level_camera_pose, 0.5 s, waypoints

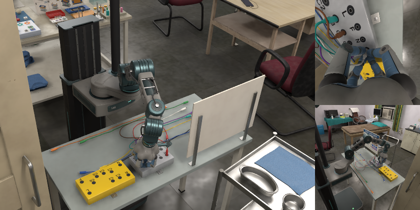R -11 1225 1198, -15 97 17, -50 7 -87, 6, tips 0 -19 156, 10 0 154, 0 6 156, -11 0 156. Base. Camera 1289, 3 60 80, 100 -5 0
R497806549485597517450507413006t500500500i500500500m500500500r500500500 B500500500

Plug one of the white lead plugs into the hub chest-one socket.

R497810550484597517451507413000t500525484i468500474m500464468r537500469
